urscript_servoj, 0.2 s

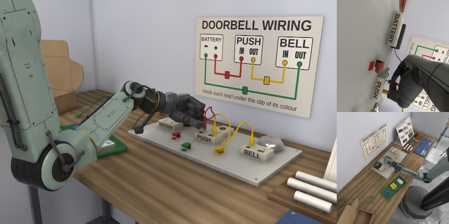R joints -17 3 105 -52 -55 -22, 655 -15 60, 39 -83 -41, 91 42 3, 0, tips 21 42 129, 25 66 132, 8 54 76, -13 51 67. Torso joints 641. Camera -110 -547 377, 71 65 -29, 67 -74 0
servoj([-0.2973, 0.0475, 1.8302, -0.9023, -0.9581, -0.3821])
rq_move(255)
set_thumb([0.021, 0.042, 0.129])
set_index([0.025, 0.066, 0.132])
set_middle([0.008, 0.054, 0.076])
set_ring([-0.013, 0.051, 0.067])
set_torso([0.641])

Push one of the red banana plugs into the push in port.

servoj([-0.2970, 0.0459, 1.8184, -0.9078, -0.9505, -0.3705])
set_thumb([0.025, 0.058, 0.121])
set_index([0.028, 0.050, 0.122])
